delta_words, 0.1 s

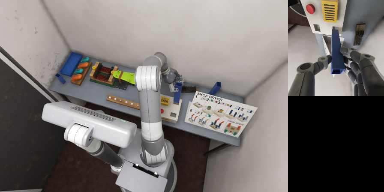R 231 1096 612, 53 82 -22, 28 8 96, 26, tips 0 -23 174, 30 20 177, 0 26 178, -30 24 178. Base. Camera 1368, -1 90 44, 100 1 0

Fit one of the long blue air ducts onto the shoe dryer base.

R left 1 down 4 tipaway 0 close 15t500517493i500491497m500487496r500488496
